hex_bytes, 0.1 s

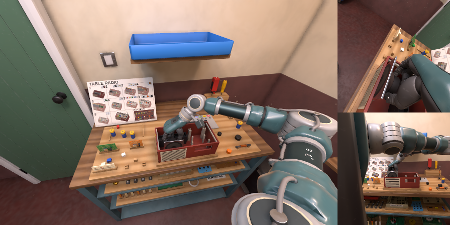R 16 490 365, 2 99 -10, -99 0 -12, 24, tips 13 20 124, 14 72 125, 6 45 63, -10 43 56, -22 42 51. Base. Head -31 40. Camera 629, 0 64 77, 100 0 0

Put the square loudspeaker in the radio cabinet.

7F87FB835800800800EA0800800800800800800800800800800800800800800800800800800800800
